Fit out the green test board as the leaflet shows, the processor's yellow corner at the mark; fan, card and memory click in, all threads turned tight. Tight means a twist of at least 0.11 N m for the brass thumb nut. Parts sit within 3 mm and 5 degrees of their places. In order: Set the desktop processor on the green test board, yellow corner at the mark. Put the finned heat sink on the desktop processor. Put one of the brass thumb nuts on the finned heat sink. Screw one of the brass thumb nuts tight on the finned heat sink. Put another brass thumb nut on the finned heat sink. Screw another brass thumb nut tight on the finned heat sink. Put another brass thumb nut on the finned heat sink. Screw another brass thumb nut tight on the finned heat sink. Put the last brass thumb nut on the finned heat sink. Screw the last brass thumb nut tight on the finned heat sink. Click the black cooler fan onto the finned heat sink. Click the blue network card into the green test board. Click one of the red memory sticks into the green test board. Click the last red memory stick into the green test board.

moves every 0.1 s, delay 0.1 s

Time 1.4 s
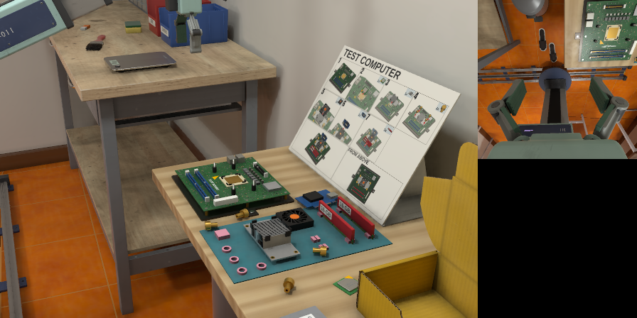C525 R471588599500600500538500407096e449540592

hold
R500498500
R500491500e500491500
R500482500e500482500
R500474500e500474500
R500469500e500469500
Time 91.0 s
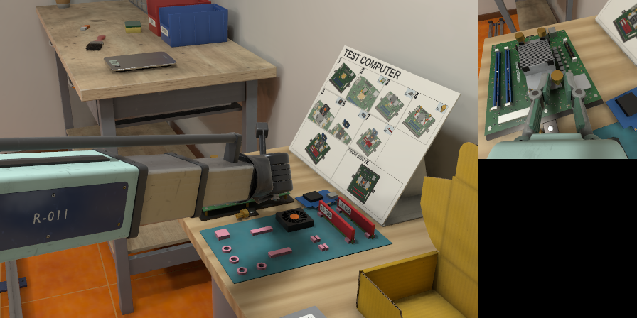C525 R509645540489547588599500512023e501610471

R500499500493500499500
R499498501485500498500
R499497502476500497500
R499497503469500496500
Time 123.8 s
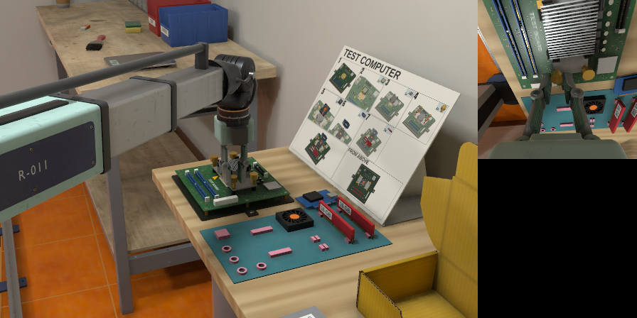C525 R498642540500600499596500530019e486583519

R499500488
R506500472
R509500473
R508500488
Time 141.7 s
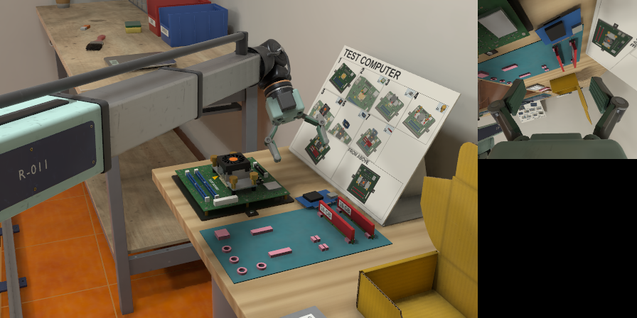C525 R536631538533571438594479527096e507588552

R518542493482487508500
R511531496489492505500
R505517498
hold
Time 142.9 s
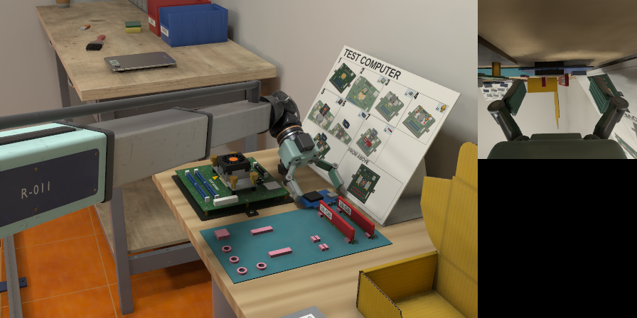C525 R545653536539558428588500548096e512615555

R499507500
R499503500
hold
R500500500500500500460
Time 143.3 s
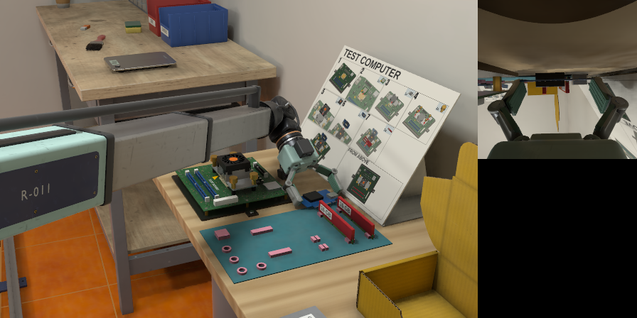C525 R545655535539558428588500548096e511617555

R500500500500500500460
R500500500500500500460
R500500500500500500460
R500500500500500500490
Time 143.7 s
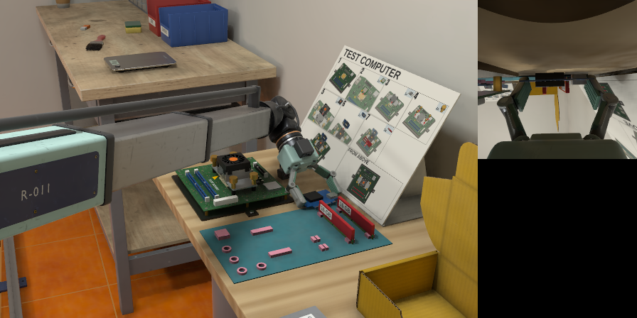C525 R545655535539558428588500548083e511617555

R500500500500500500490
R500500500500500500490
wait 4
R500494501500500501500
R498486502500499504500
R493477507501496514500
R487472513502492525500
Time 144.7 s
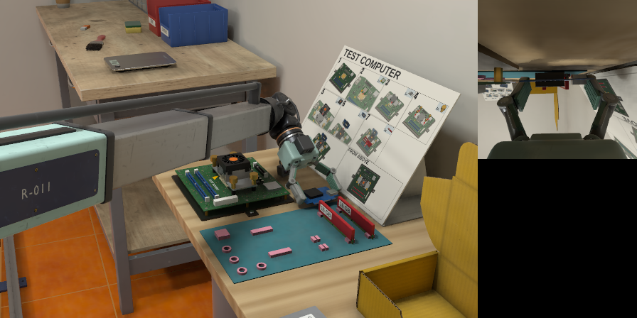C525 R544651536537560429587505550083e512612555

R481473520504487536500
R476479525506483543500
R474486527509479547500
R473491528511477548500
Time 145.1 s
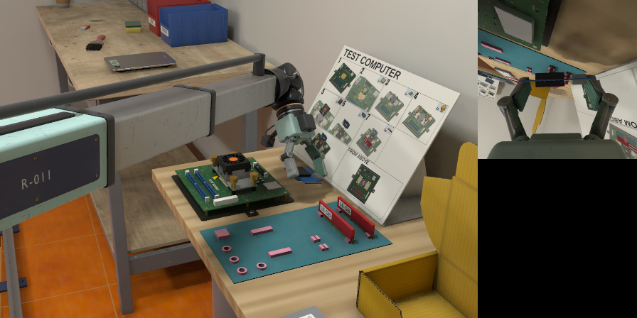C525 R537644543520575437569535563083e514599557

R473494528514476547500
R473495529517475546500
R473495529521474544500
R473495529523474542500
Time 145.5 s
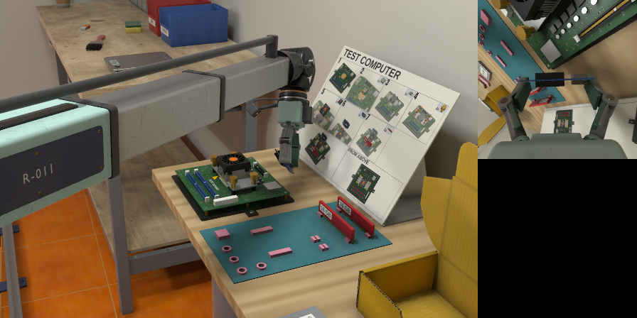C525 R526641555485588455514547587083e523589558

R473496528526474540500
R474497527526476537500
R479502522524480530500
R484507517519485523500
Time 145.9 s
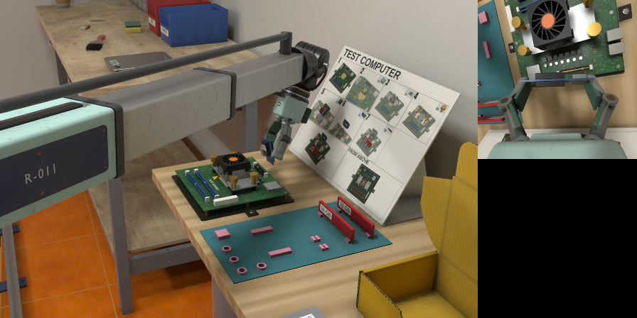C525 R518640563458586471474519595083e528588558

R491511510512492514500
R496511505
R499507501502499502500
hold
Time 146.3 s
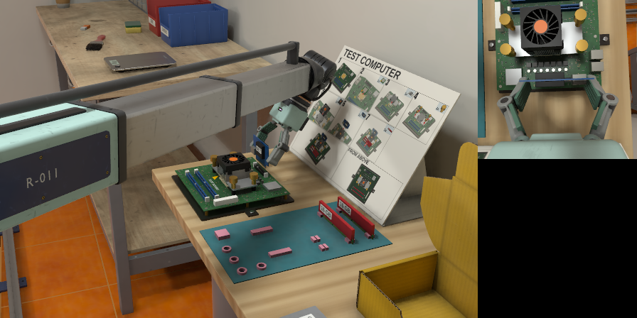C525 R515643567447582479463500593083e532594558

R500501500
hold
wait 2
R500501500
R500503500
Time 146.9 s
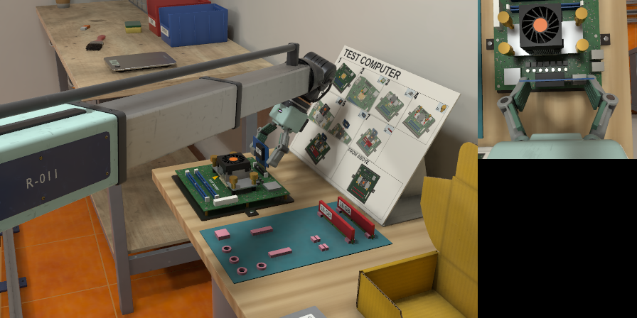C525 R515644567447582478462500593083e532594558

R500505500
R500507500
R500508500
R500509500
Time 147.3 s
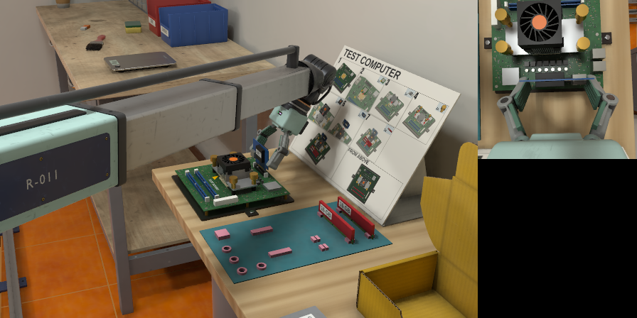C525 R515645567447582478462500593083e532595558

R500511499
R500513500
R500514500
R500513500
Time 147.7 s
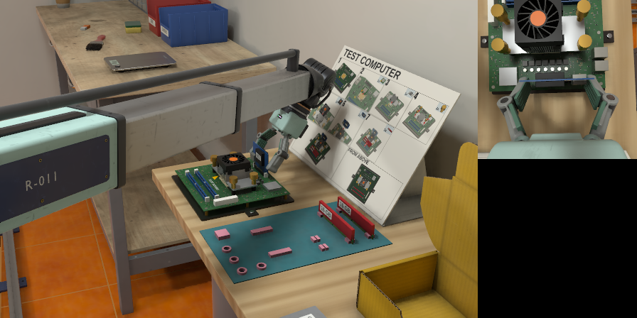C525 R515648567447582478462500593083e533598558

hold
hold
R500506500
R500502500
R500501500
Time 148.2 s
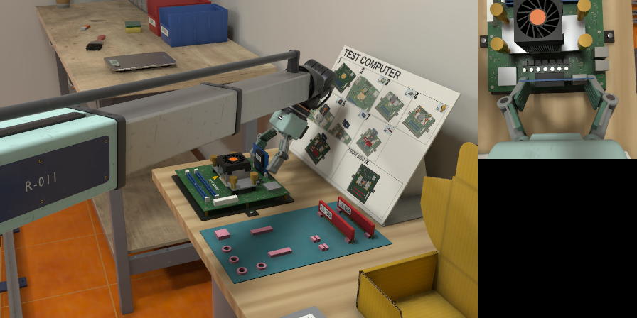C525 R515648567446582479462500593083e533598558

hold
hold
R500501500500501499510
R500501500500501499509
hold
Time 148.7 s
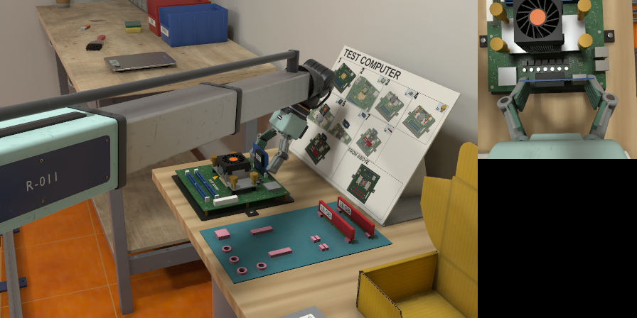C525 R515648567447582479462500593083e532598558

hold
hold
hold
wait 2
R500494500
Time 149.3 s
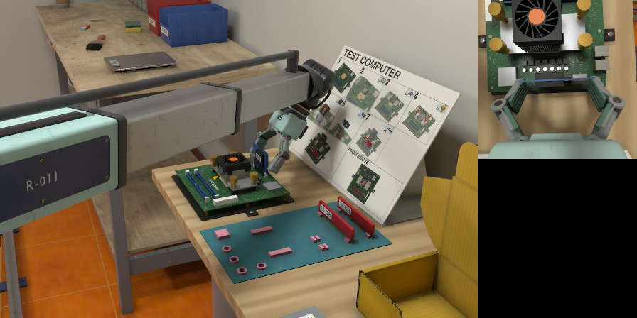C525 R515648567447582479463500593092e532598557

R500486500
R500473500
R500464499
R501456499
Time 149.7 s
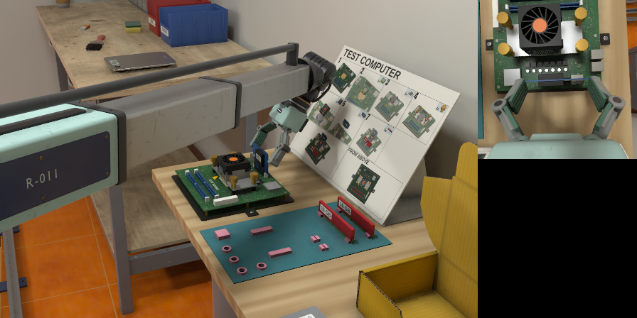C525 R515642567447583479463500593092e532594557

R503454496499502499460
R508462487496508494460
R515473475493516489460
R523489461490527484460
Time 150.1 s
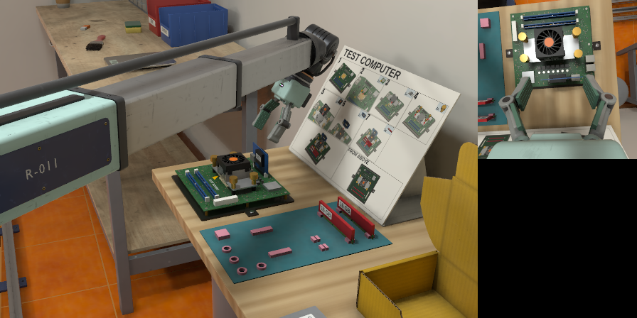C525 R517627564450584480468504595069e532579555

R530499450488535480466
R534506443488541478500
R536508440490543477500
R536509440492544477500
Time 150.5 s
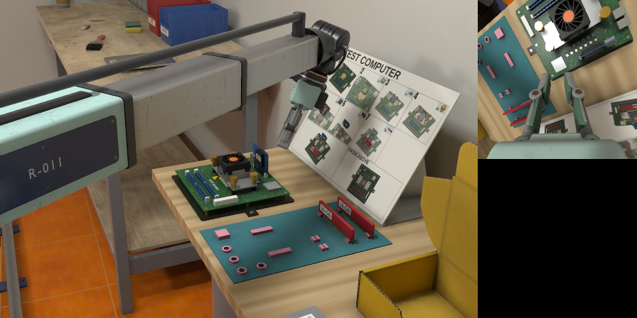C525 R527626546464592486514520597022e533573537

R537511440494545478500
R536514441496546480500
R535519443499545481500
R531525449500540483500
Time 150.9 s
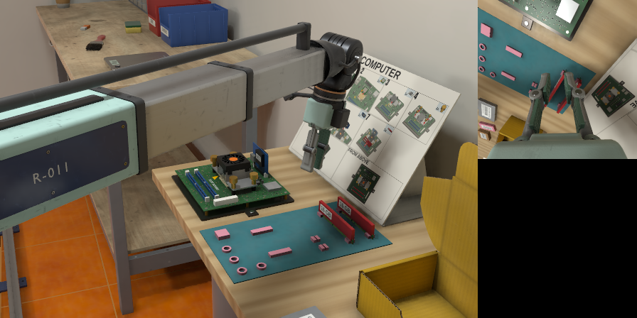C525 R540631525484599494568515572022e534573512

R526529458502533486500
R518527471502523491500
R511521482501514495500
R505512492500507497500
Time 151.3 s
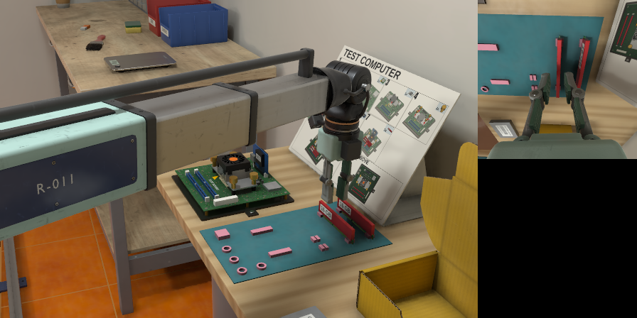C525 R549640511498600500591502541022e533581493

hold
hold
hold
hold
hold
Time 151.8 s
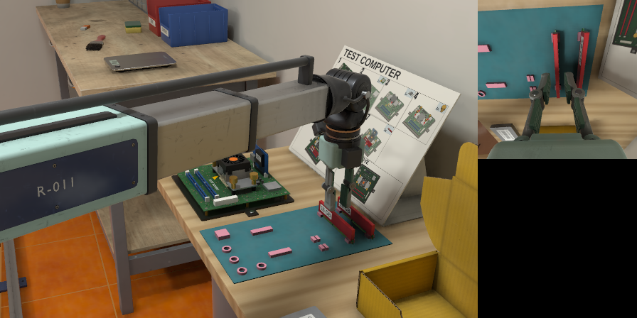C525 R550642510500600500593500538022e533583491

R500504500
R499508500
R499514500
R499516500
R500515500
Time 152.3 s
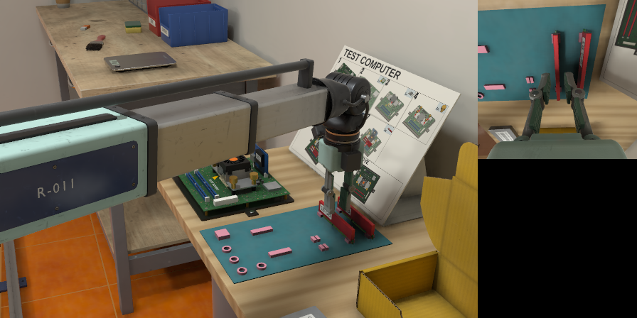C525 R549645510500600500593500538022e532587492

R500510500
R500506500
hold
hold
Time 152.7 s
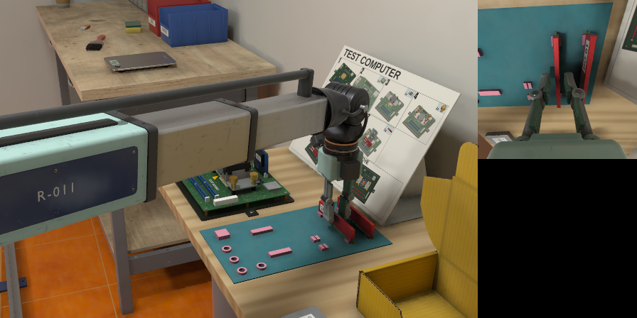C525 R549649510500600500593500538022e533589492

R500500500500500500478
hold
hold
hold
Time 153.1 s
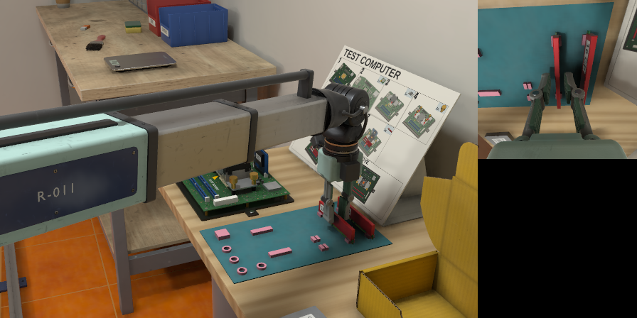C525 R549649510500600500593500538016e533589492

hold
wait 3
R499493501
R496485503
R487472508
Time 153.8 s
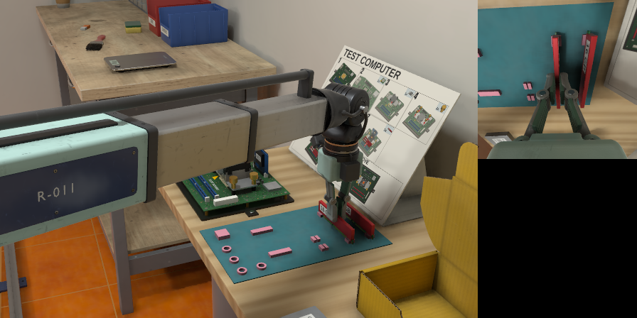C525 R549648510500600500593500538006e532587492

R476463513
R462460521
R451464528
R442472534
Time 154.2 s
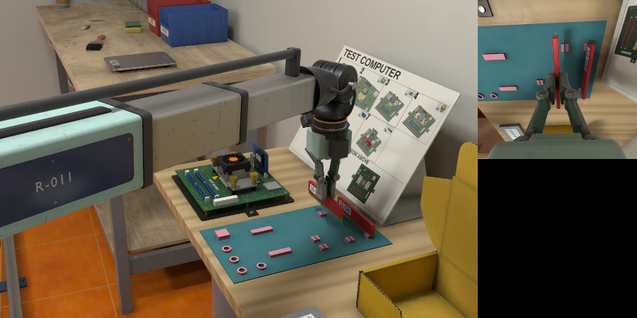C525 R540636515500600500593500538006e522576497

R437480536
R435486537
R434489538
R434490538
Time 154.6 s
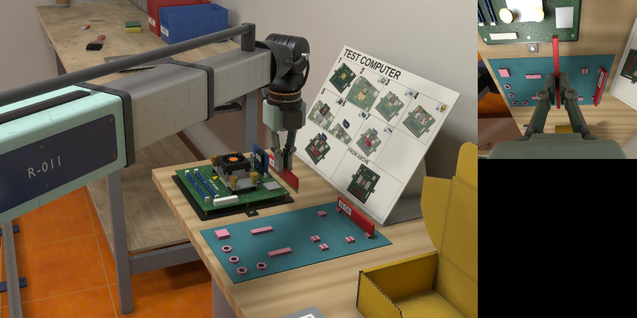C525 R520629526500600500593500538006e507571506

R434490538
R436491536
R440494534
R452502527
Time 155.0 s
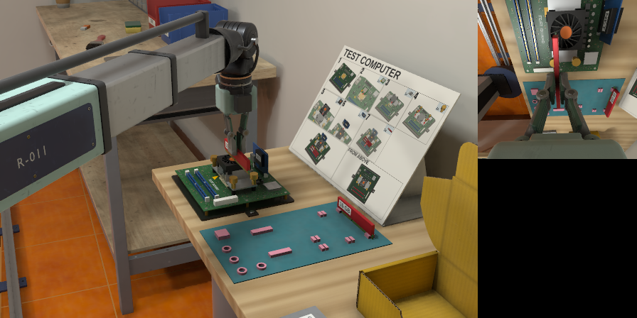C525 R497625540500600500593500538006e486568518

R466510520
R482520511
R492527505
R498530501
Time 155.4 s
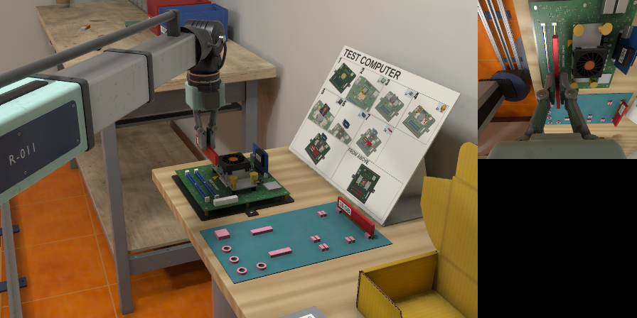C525 R483628548500600500593500538006e474571525

R500530500
R500523500
R501516500
R501508500
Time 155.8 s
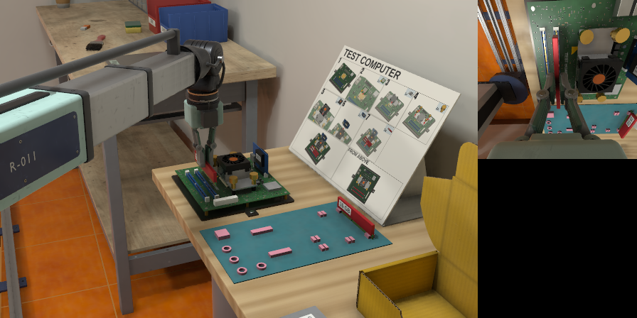C525 R482638548500600500593500538006e474580525

hold
hold
hold
R500502499501500500500
R500504499
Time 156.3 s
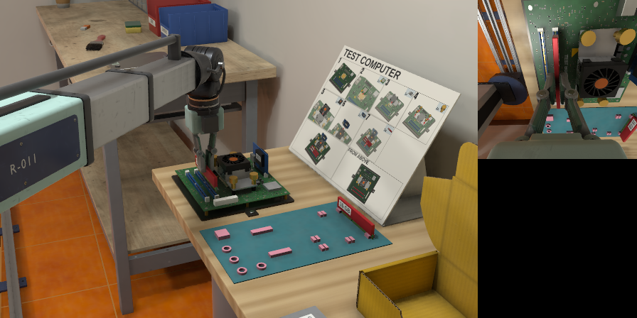C525 R483640548500600500593500538006e474581525

R500507499
R500509500
R500511500
R500512500
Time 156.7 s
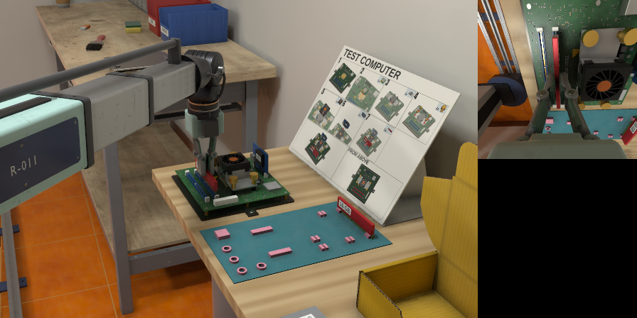C525 R483643548500600501593500538006e474584524

R500513500
R500514500
R500514500
R500513500
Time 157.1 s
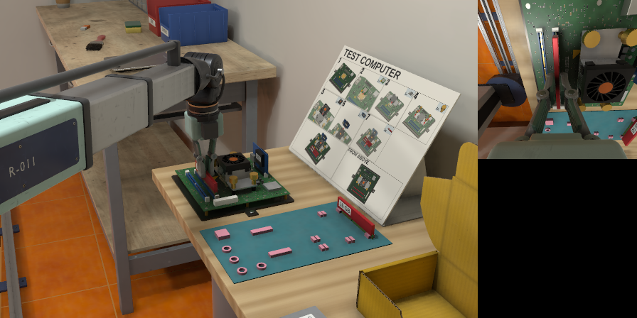C525 R483644548500600501593499538006e474585525

R500505500
R500501500
R500500500
hold
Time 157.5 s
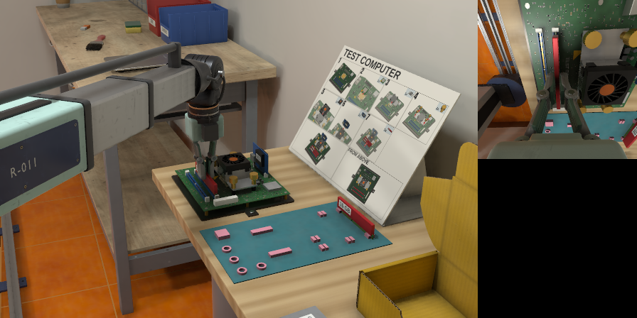C525 R483644548500600501593500538006e474585524

hold
R500500500500500500510
R500500500500500500506
hold
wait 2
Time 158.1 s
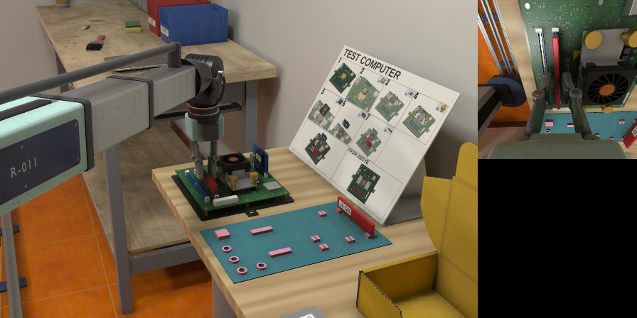C525 R483644548500600501593500538013e474585524

hold
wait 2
R500494500
R500487500
R501474499
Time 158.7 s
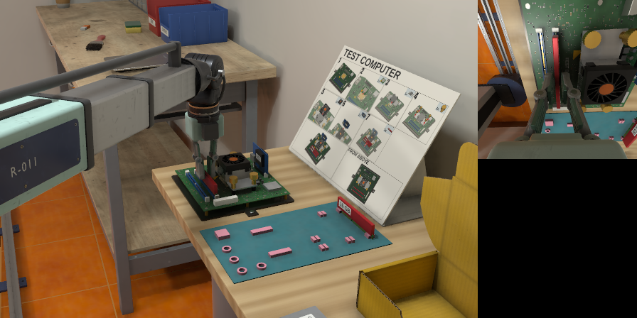C525 R483643548500600501593500538012e474585524

R504466498500500500510
R515466494
R527473488
R544485481
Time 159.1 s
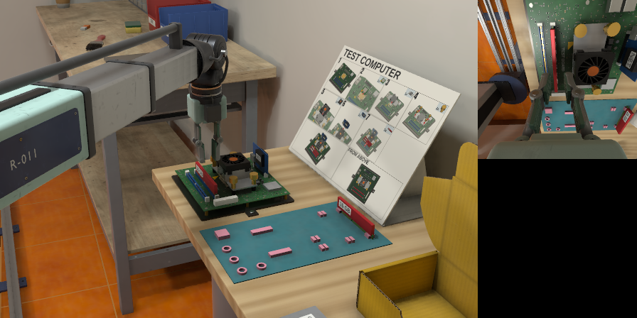C525 R485632547500600501593500538022e475576523

R556495476
R564502472
R567505471499500500500
R567505470
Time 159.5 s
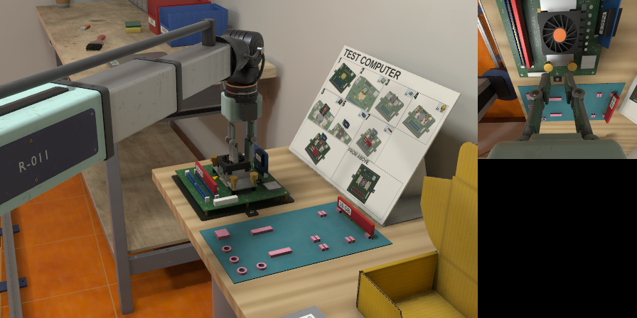C525 R505630538500600501593500538022e491572517

R568505470
R568506470
R568507470
R567509470
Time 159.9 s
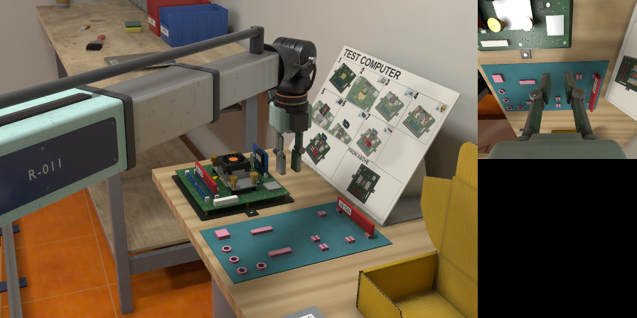C525 R532633526499600500593501538022e518575506

R565512471
R559517474
R551521478
R537521484
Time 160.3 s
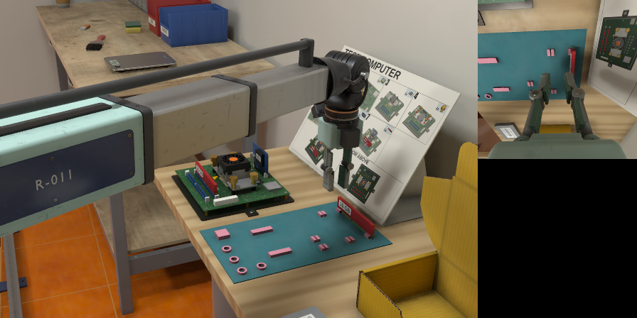C525 R552637517499600500593501538022e534578500

R523517490
R510510495
hold
hold
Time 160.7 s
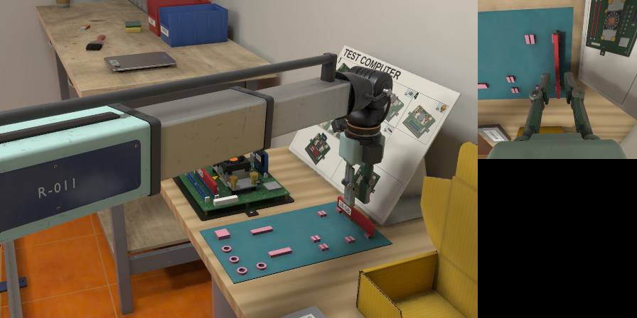C525 R560643514499600500593500538022e543583496

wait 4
R500500501
hold
hold
hold
R499503500
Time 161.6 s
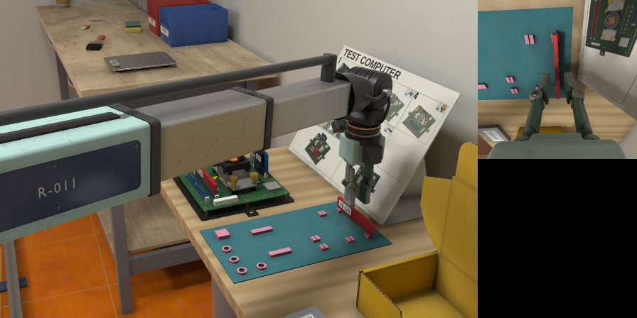C525 R560643514500600500593500538022e543584496

R499507500
R499513500
R500516500
R500515500
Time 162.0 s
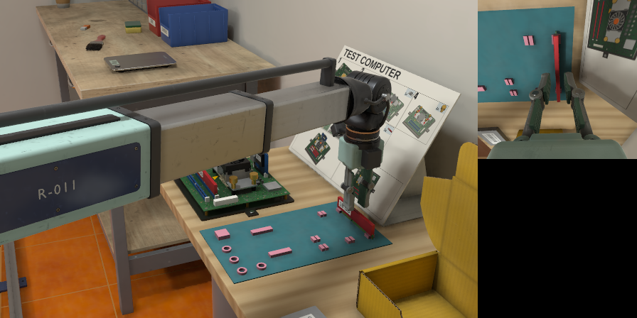C525 R560646514500600500593500538022e543587496

R500510500
R500505500500500499500
hold
hold
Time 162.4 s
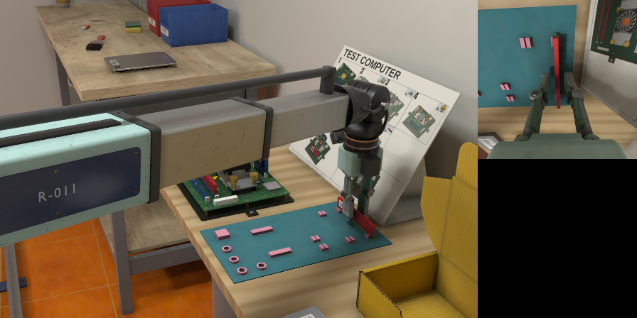C525 R560649514500600500593500538022e543589496

R500500500500500500478
hold
hold
hold
hold
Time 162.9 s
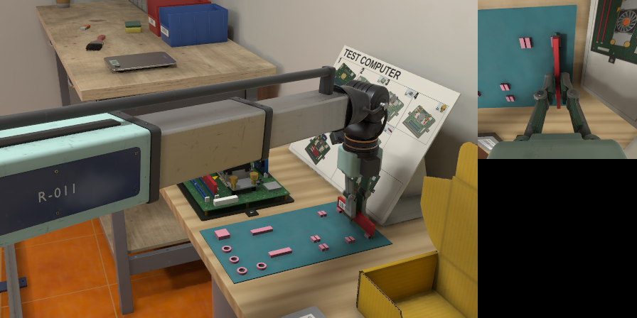C525 R560649514500600500593500538006e542589496

hold
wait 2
R499494500
R497485501
R489471504
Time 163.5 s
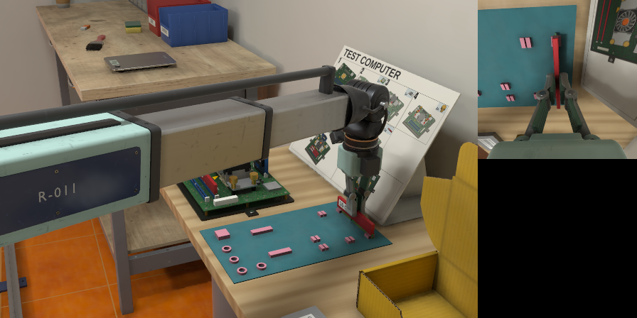C525 R560648514500600500593500538006e542589496

R479459508
R466454513
R456455517
R445465521
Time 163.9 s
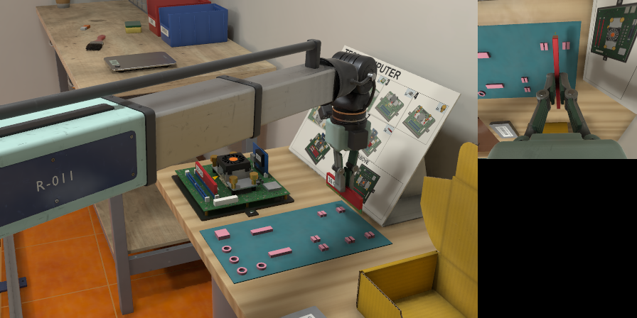C525 R549632518501600500593499538006e532574499

R438475524
R433487526
R431493527
R430498527
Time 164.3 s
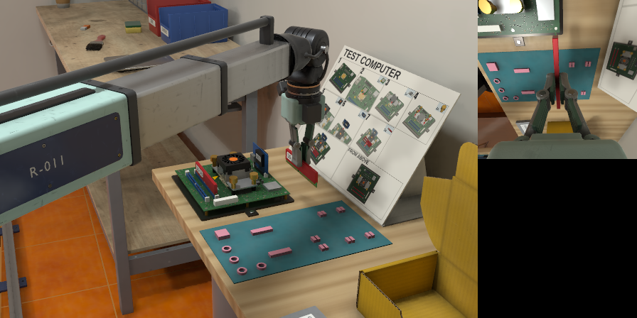C525 R526625527501600500593499538006e512568507

R430500527
R430502527
R430503527499500501500
R431507527
